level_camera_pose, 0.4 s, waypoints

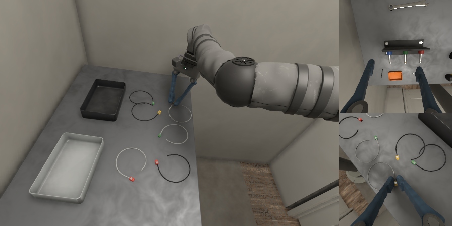R 88 499 546, -23 91 -35, -83 0 56, 7. L -71 361 -557, 0 100 0, 22 0 98, 124. Camera 518, 10 72 69, 99 -14 0
R522625386477591465417500556007 L482590111500600500522500598124

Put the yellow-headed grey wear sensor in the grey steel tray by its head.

R519585384475590465419500559005
